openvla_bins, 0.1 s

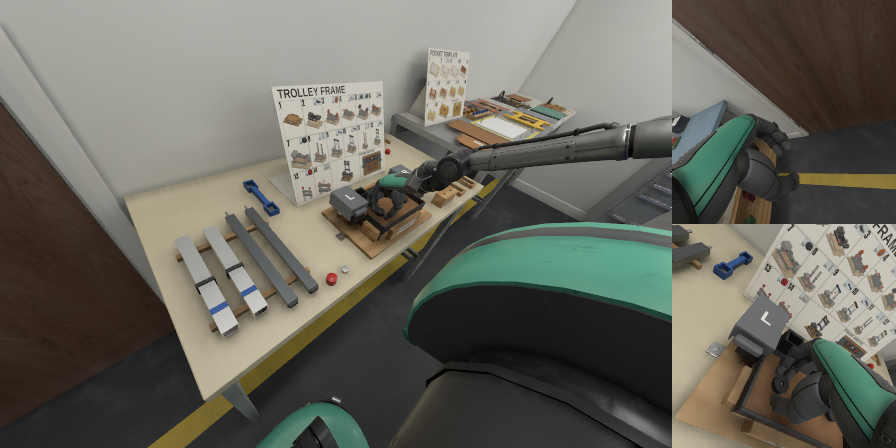R 122 -34 601, -16 70 69, -61 -63 49, 26, tips 15 27 124, 24 68 125, 6 69 125, -10 41 59, -22 41 53. L -601 264 -19, -16 70 69, 91 37 -17, 31, tips 15 -24 125, 24 -70 125, 6 -70 125, -10 -40 66, -21 -39 60. Base. Head -42 34. Camera 1198, 16 -70 -69

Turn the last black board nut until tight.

128 128 128 133 111 113 59 128 128 128 128 128 128 128 127 127 128 128 128 128 128 128 128 128 128 128 128 128 82 128 128 128 128 128 128 128 128 128 128 128 128 128 128 128 128 128 128 128 128
